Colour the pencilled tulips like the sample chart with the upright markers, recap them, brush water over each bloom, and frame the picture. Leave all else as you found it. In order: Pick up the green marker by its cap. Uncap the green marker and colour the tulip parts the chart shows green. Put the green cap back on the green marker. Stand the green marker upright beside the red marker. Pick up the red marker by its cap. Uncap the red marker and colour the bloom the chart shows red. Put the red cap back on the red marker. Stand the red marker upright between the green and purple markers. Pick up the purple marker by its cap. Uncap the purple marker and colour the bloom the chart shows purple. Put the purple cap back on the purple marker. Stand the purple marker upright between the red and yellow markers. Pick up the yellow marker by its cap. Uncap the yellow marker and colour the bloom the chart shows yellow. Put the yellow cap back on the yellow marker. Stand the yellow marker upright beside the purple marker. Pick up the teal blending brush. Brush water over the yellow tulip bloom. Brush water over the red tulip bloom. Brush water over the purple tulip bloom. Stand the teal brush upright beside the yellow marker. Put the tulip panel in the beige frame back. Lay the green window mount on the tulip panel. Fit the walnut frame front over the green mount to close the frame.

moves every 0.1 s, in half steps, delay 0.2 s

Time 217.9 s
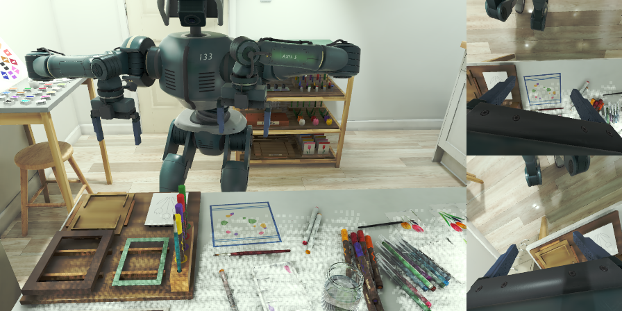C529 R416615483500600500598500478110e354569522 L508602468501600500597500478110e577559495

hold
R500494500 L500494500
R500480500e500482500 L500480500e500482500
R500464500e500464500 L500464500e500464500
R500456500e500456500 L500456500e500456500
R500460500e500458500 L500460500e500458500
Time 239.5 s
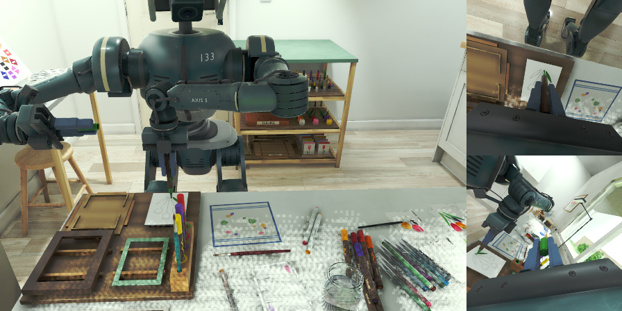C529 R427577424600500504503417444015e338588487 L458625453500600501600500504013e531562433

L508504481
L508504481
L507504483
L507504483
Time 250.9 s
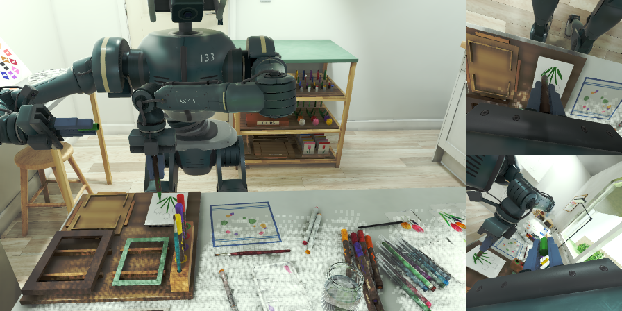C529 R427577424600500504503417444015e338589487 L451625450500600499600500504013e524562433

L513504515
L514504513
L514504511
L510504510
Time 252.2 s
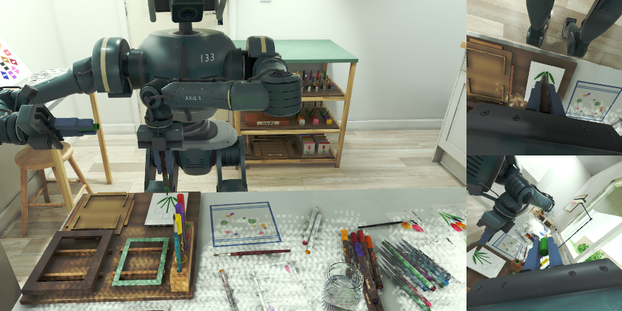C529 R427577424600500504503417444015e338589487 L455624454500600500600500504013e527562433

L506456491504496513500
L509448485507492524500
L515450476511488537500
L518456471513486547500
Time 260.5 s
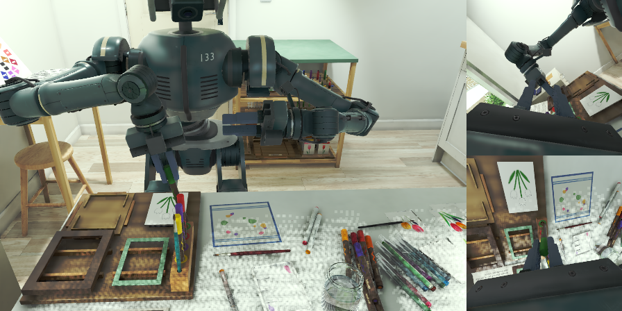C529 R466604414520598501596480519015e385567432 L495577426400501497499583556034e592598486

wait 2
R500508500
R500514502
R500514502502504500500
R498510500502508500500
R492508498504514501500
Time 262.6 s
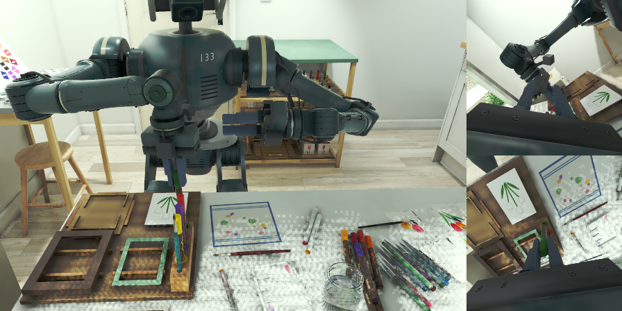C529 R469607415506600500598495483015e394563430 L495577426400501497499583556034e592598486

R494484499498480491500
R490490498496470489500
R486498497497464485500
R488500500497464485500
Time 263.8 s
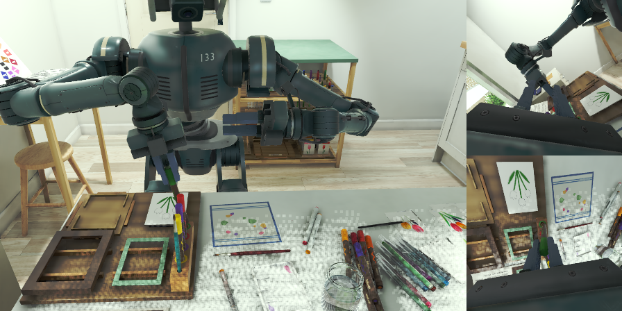C529 R466605414520598501596480519015e385566432 L495577426400501497499583556034e592598486

hold
R500508500
R500514500
R498516500500502500500
R496512499502508500500
R492508498502514500500
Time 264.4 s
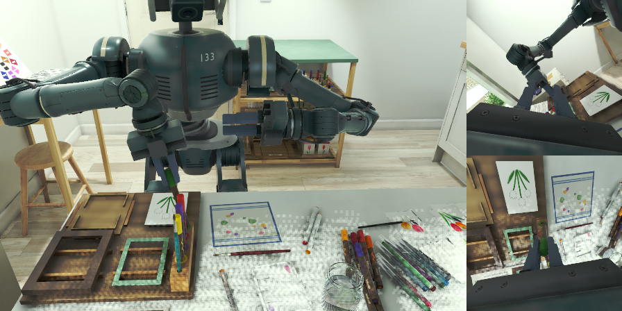C529 R466607414520598501596480519015e385567432 L495577426400501497499583556034e592598486

R490504498504520501500
R502504500505526507500
R514506503505530515500
R522508502504532521500
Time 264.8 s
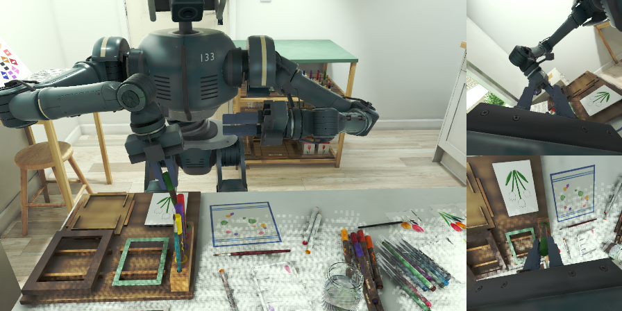C529 R465608414520598501598480509015e383568433 L495577426400501497499583556034e592598486

R524508501502530521500
R516506501500518512500
R506502501499506504500
hold
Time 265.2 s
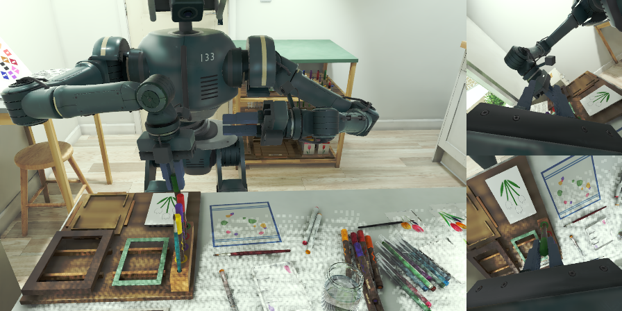C529 R469610414508600501599492486015e393565430 L495577426400501497499583556034e592598486

hold
R506510499501514504500
R512520500500526510500
R510526500500532510500
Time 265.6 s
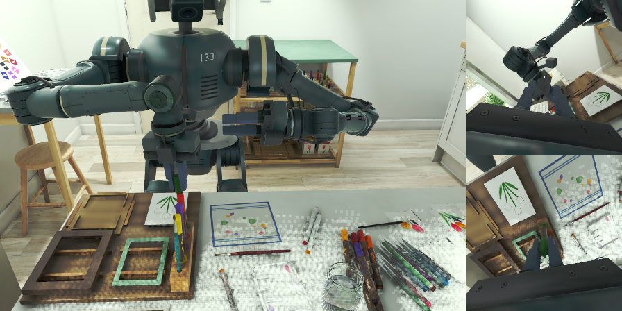C529 R470610415506600500598494483015e394565430 L495577426400501497499583556034e592598486

R506524501501530504500
R502522500500518500500
R500516500
hold
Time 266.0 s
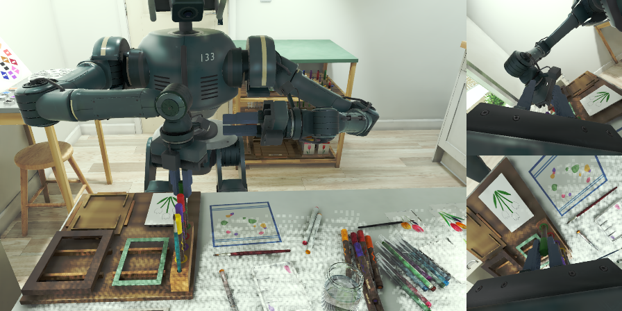C529 R472615415500600500593500463015e399566429 L495577426400501497499583556034e592598486

R500502500500500500519
hold
hold
hold
hold
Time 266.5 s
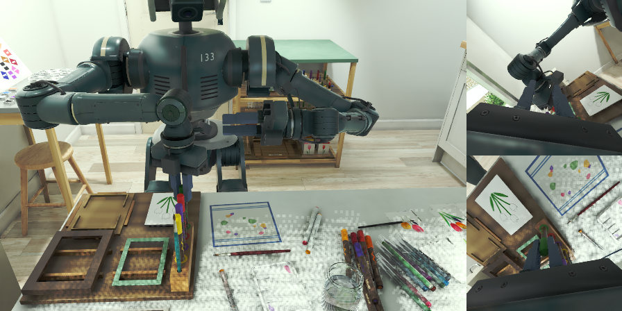C529 R472617415500600500592500460015e399567429 L495577426400501497499583556034e592598486

hold
hold
hold
R500498500
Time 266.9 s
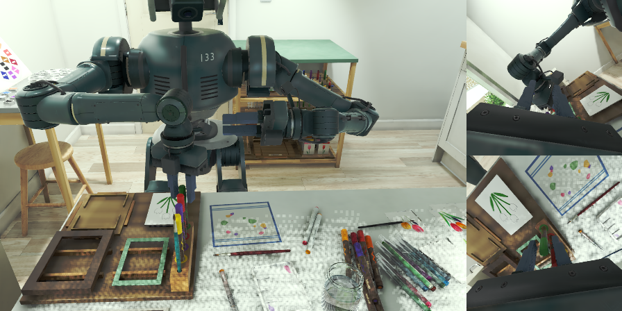C529 R472617415500600500592500460034e399567429 L495577426400501497499583556034e592598486

R500490500
R500480500
R501466494
R502454488
R501456474
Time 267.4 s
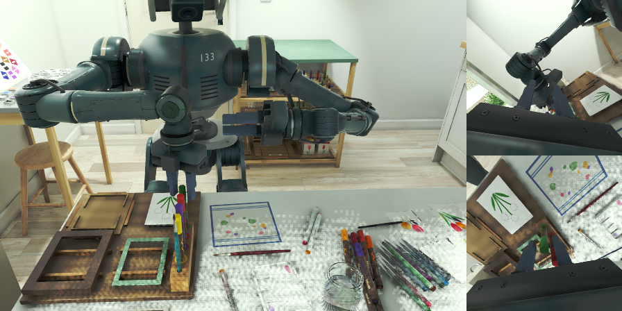C529 R472615415500600500592500460034e399566429 L495577426400501497499583556034e592598486

R501468464
R501482465
R501494476
R500500488
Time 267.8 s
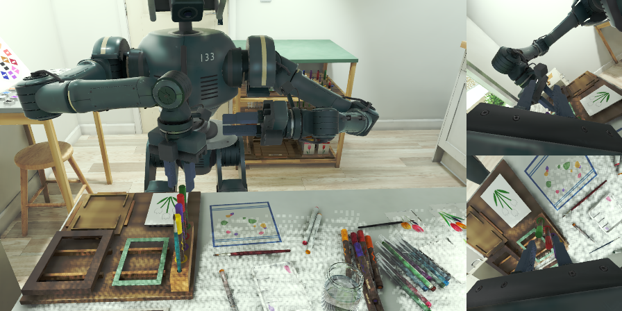C529 R472606409500600500592500460034e401561429 L495577426400501497499583556034e592598486

R501500496
hold
hold
hold
hold
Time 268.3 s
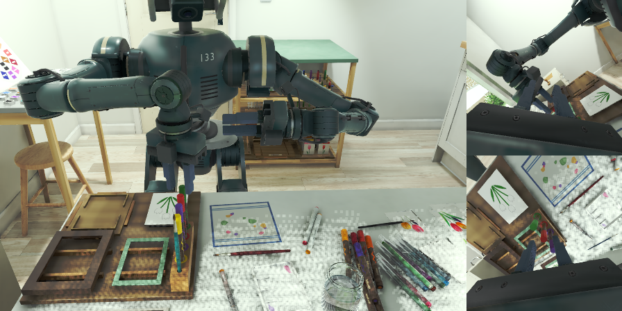C529 R472605406500600500592500460034e402561429 L495577426400501497499583556034e592598486

hold
R500506500
R500514500
R500526502
R500536502
R500542500
R500540500
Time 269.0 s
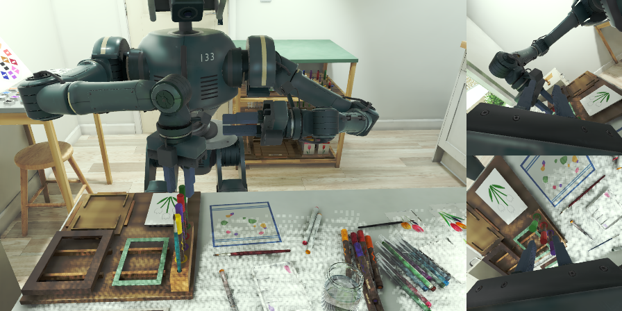C529 R472608406500600500592500460034e402562429 L495577426400501497499583556034e592598486

R500532500
R500518498
R500508500
hold
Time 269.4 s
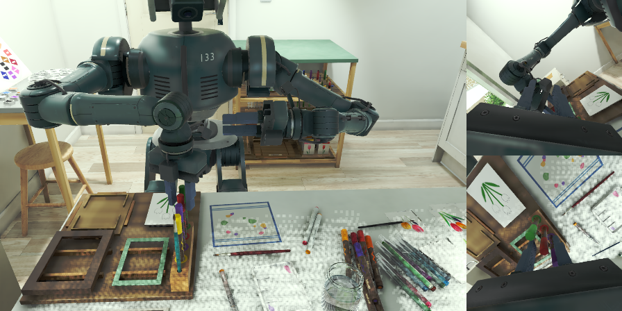C529 R472617406500600500592500460034e401567429 L495577426400501497499583556034e592598486

hold
R500500500500500500466
hold
hold
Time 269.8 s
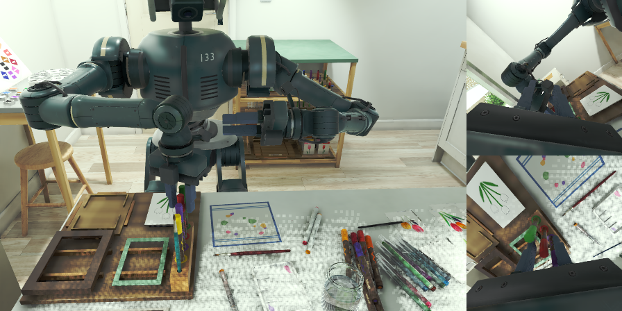C529 R472618406500600500592500460034e401567429 L495577426400501497499583556034e592598486

hold
hold
hold
hold
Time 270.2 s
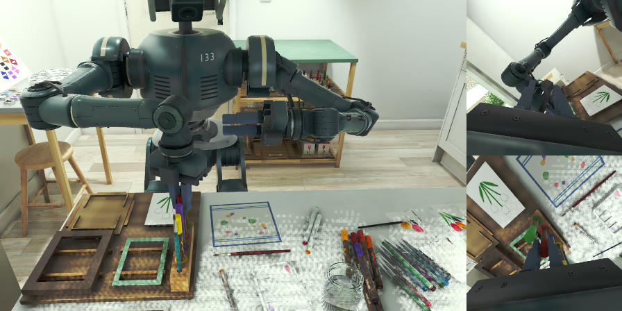C529 R472618406500600500592500460015e401567429 L495577426400501497499583556034e592598486

hold
R500488500 L498500500
R500472500 L494502499
R500448500 L492502500
R500430500 L494502501500498502500
R498422500501502494500
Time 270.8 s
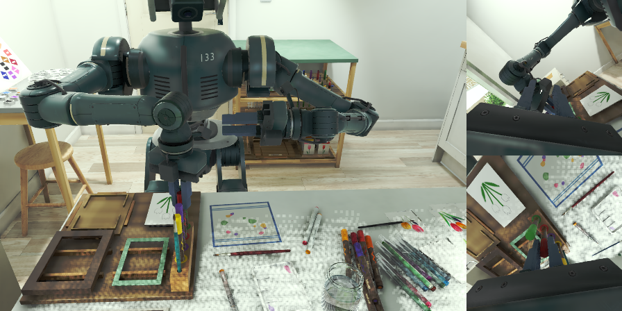C529 R472615406500600500592500460015e401566429 L494577426400501497499583556034e591598486

R496426501501502484500
R490436500502504468500
R486446499503504456500
R485456503504504448500 L498500500
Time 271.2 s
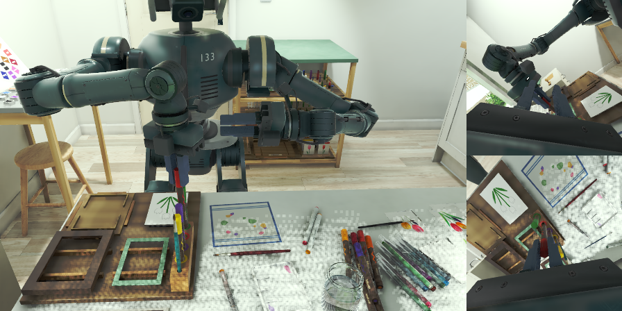C529 R472599406506600500591495460015e399559429 L494577426400500496498583556034e591598486

R486462507505504444500
R487466512507506444500
R487468514507506444500
R488470520508504442500
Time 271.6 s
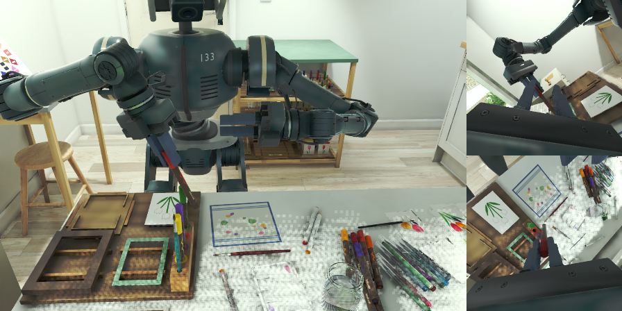C529 R469589407541591501582463456015e382565433 L493577426400500496498583556034e591598486

R489474524508502442500e429556551
R490478529507502444500e436560556
R491482533507504444500e445566560
R491484537508502442500e452570566
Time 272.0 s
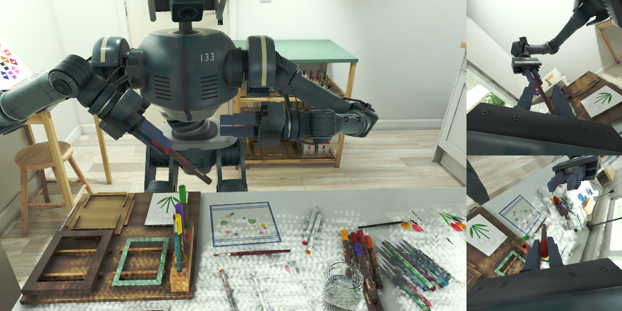C529 R466583412575566503559435452015e366577443 L493578426400500496498583556034e591598486

R489484536508502442500
R487484534509502447500
R487486532508502451500
R491488523506500462500
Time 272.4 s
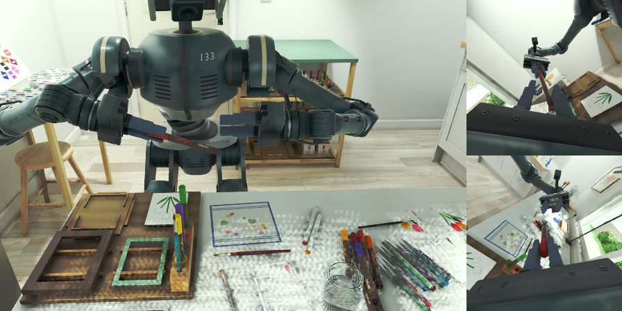C529 R464579419595529504527420447015e355592457 L493577426400500496498583556034e591598486

R493494513503500476500
R497496505502500488500
hold
hold
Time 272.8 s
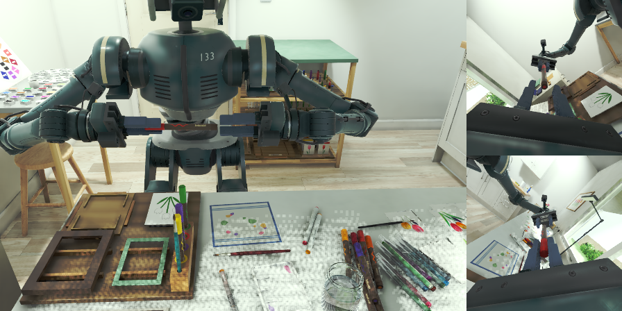C529 R462577425600502504504417444015e353603467 L493577426400500496498583556034e591598486

hold
hold
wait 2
L492500498
L482498496500502498500
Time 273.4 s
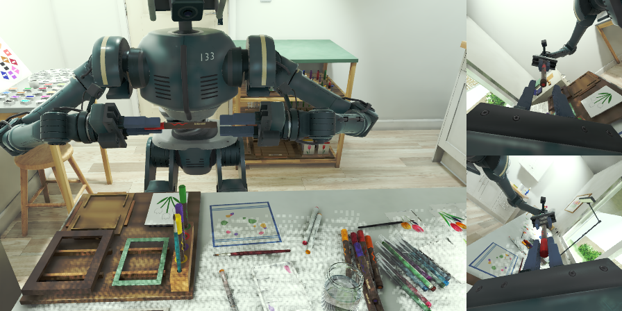C529 R462576425600500504502418443015e354603467 L493577426400500496498583556034e591598486

L464498497
L448498496
L437498498
L437500498
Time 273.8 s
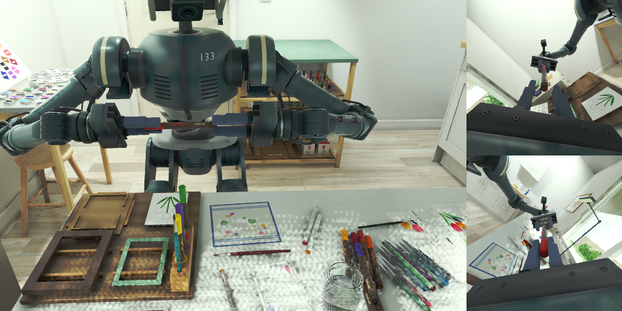C529 R462576425600500504502418443015e354603467 L488577425400501497499583556034e589599483

L449500498
L467500500
L486500499
L496500499
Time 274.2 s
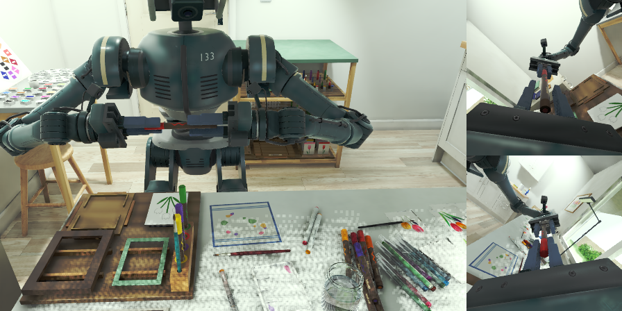C529 R462576425600500504502418443015e354603467 L476577425400501497499583556034e584601474

hold
L500500500500500500466
hold
hold
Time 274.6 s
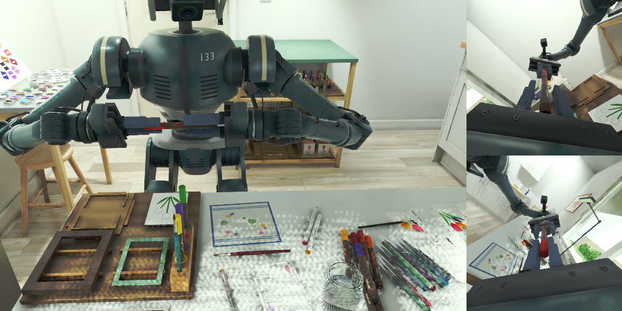C529 R462576425600500504502418443015e354603467 L475577425400501497499583556034e583601473

hold
hold
hold
hold
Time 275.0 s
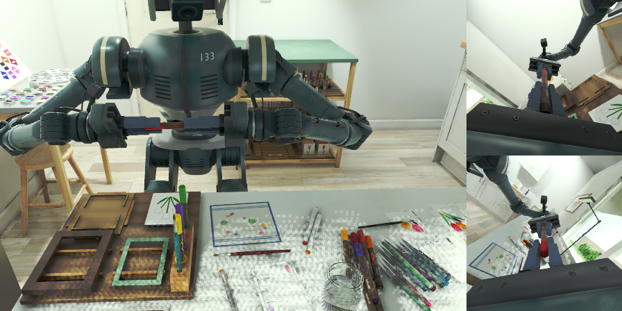C529 R462576425600500504502418443015e354603467 L475577425400501497499583556013e583601473

hold
R496502501
R488502500
R472500498
R451500498 L504500499
R427500498 L500502500500500498500
R405502495e458478557 L498506502499502494500
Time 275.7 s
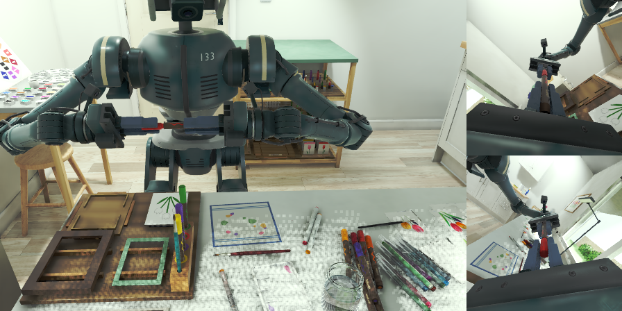C529 R459577425600500504502418443015e352603469 L475577425400501497499583556013e583601473

R395502495e455468560 L491516506495506483500
R395500495498500498500 L482526511492508470500
R415500497 L476536516488512457500
R439500498 L474542517487516451500
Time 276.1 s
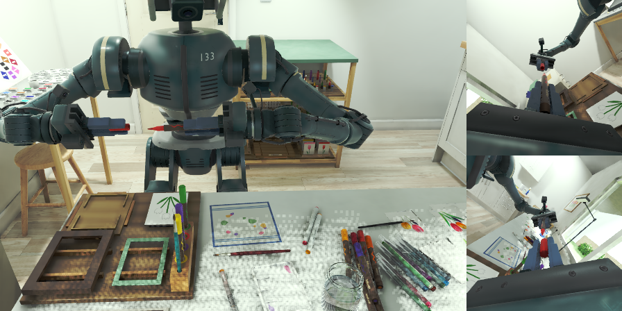C529 R441577424600500504503418443015e344598480 L474579425400507499505583555013e583600472

R468500498 L474546515486516446500
L476546518484516446500
L476546518484516446500
L478544516487516444500e448440436
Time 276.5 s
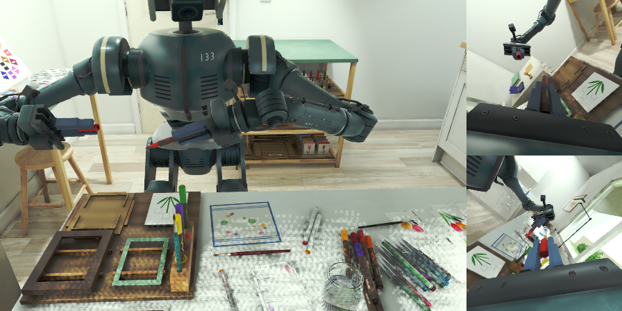C529 R427577424600500504502418444015e340595487 L469588428409541507539580545013e580590461

L479542514487516444500
L481542514486516446500
L481542514486516446500
L481540514484516446500
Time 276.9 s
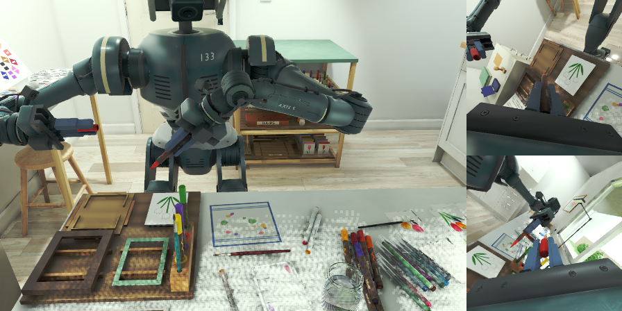C529 R427577424600500504502417444015e340595487 L464597432434574510573561530013e569578448

L481538514484516446500
L483536513486516448500
L485538511487514453500
L488542508489512461500
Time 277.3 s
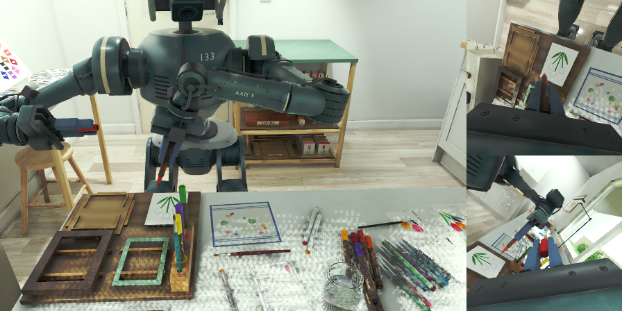C529 R427577424600500504502417444015e340595487 L460606435470595506595529514013e550567437

L493548505495508476500
L496550501496504489500
L500542502
L500528502
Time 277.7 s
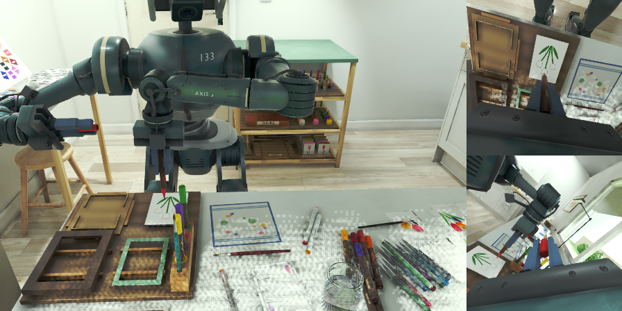C529 R427577424600500504502417444015e340595487 L457615437498600500600502504013e534563434

hold
L500504500
hold
hold
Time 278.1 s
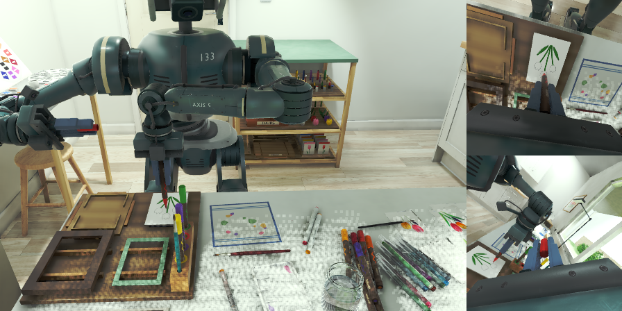C529 R427577424600500504502417444015e340595487 L457622437500600499600500504013e533566433

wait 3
L500506500
L500514500e500502500
L500514498e500500500
L500508498
L498506500
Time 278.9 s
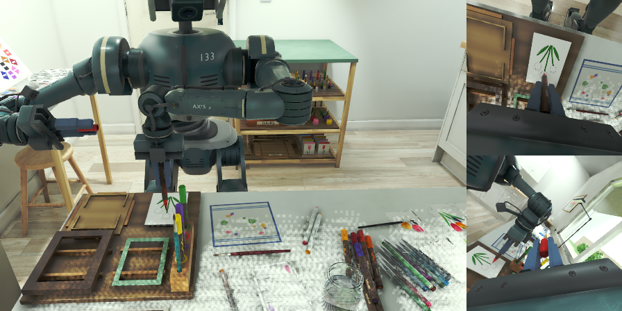C529 R427577424600500504502417444015e340595487 L458623437500600500600500504013e533566433

L498508500
L494506499
L490504498
L491504494500500500500
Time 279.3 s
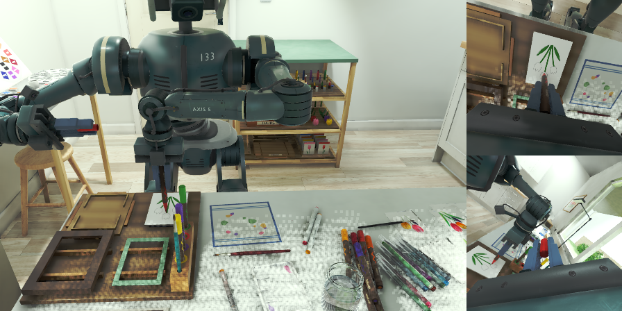C529 R427577424600500504502417444015e340595487 L457625437500600500600500504013e533567433

L491504492
L494504489
L497504485
L499504485
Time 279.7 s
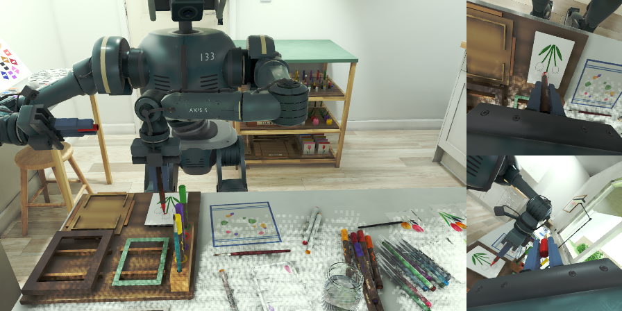C529 R427577424600500504502417444015e340595487 L456625436501600500600499504013e531567433

L501504486
L503504484
L504504482
hold
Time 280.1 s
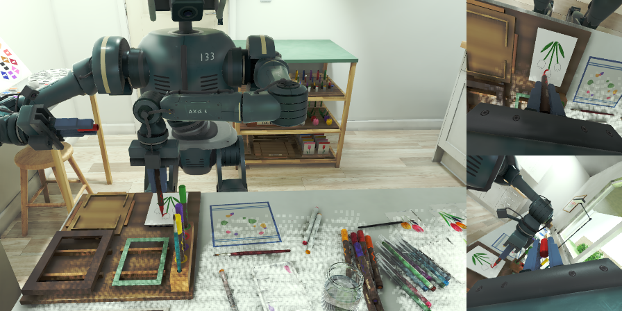C529 R427577424600500504502417444015e340595487 L455625433500600501600500504013e530567433

L503502495
L504502501
L505502505
L507502507
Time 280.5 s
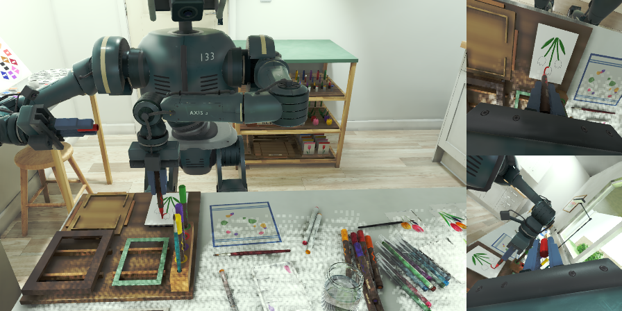C529 R427577424600500504502417444015e340595487 L456625431500600500600500504013e531567433

L507502504
L509504498
L507504493
L506504491
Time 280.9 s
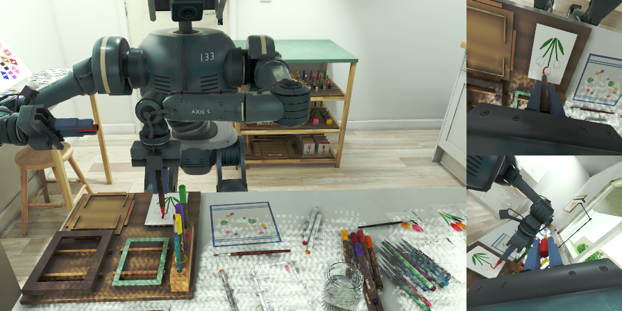C529 R427577424600500504502417444015e340595487 L457625432500600499600501504013e532567433

L506504489
L503502496
L503502505
L502502509
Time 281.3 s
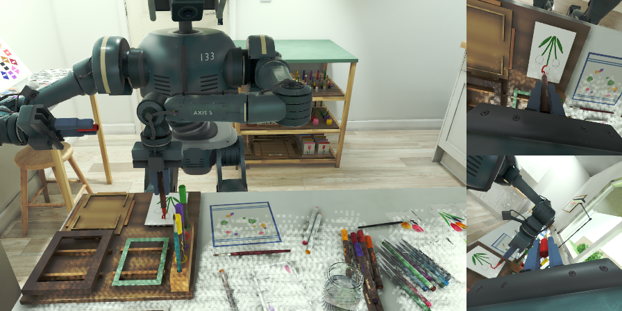C529 R427577424600500504502417444015e340595487 L458625431499600500600501504013e533567433

L506502509
L507502505
L508502502
L507504495
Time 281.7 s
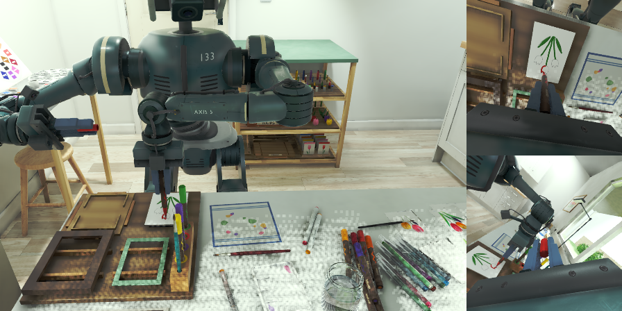C529 R427577424600500504502417444015e340595487 L458625432500600499600500504013e534567433

L505504493
L505502495
L504502499
L503502505
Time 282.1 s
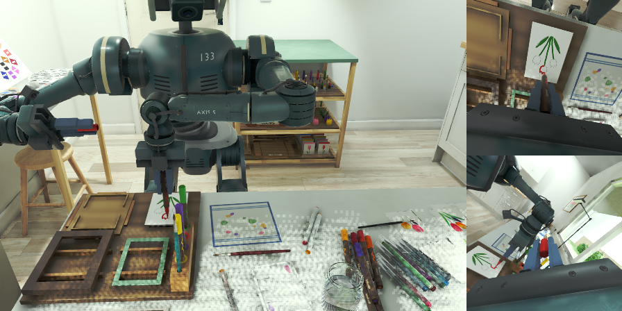C529 R427577424600500504502417444015e340595487 L459625432499600500600501504013e535568434

L500502508
L502502513
L501502515
L499502516
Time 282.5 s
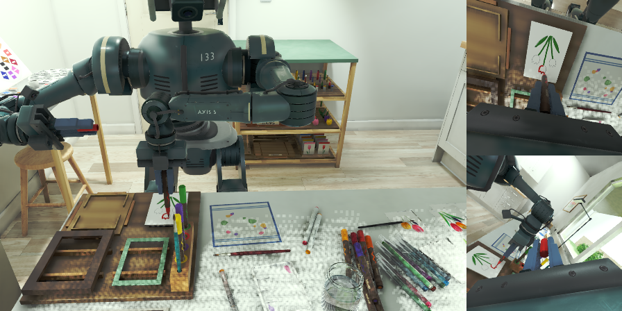C529 R427577424600500504502417444015e340595487 L460625432500600499600500504013e535567434

L497502516
L495502513
L494502511
L490502510
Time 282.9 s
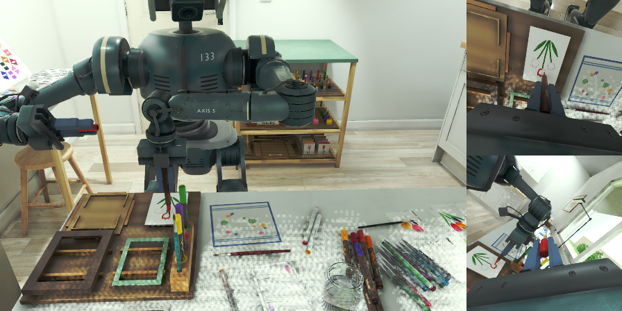C529 R427577424600500504502417444015e340595487 L460625435500600499600500504013e535567434

L489502506
L489502502
L492504500
L494504499
